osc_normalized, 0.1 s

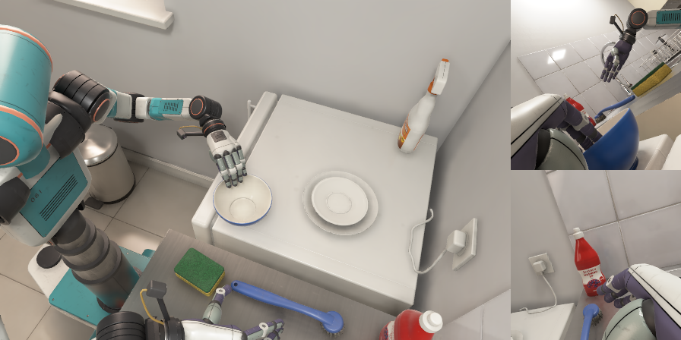R 596 -79 1043, 25 81 -54, 97 -22 11, 93, tips 15 -10 122, 21 103 119, 4 105 123, -13 105 119, -28 101 98. L 401 235 904, 50 -50 -71, -50 50 -71, 34, tips 15 -23 122, 21 -72 123, 4 -72 123, -13 -72 119, -28 -74 108. Camera 664 -247 1715, -21 54 -81, 93 37 1

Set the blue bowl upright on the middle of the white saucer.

[0.000, 0.000, 0.000, 0.000, 0.000, 0.000, -1.00, 0.000, 0.000, 0.000, 0.000, 0.000, 0.000, 0.000, 0.000, 0.000, 0.000, 0.000, 0.000, 0.000, 0.000, 0.000, 0.002, 0.000, -0.002, 0.000, 0.000, 0.000, 0.27, 0.000, 0.000, 0.000, 0.000, 0.000, 0.000, 0.000, 0.000, 0.000, 0.000, 0.000, 0.000, 0.000, 0.000, 0.000]
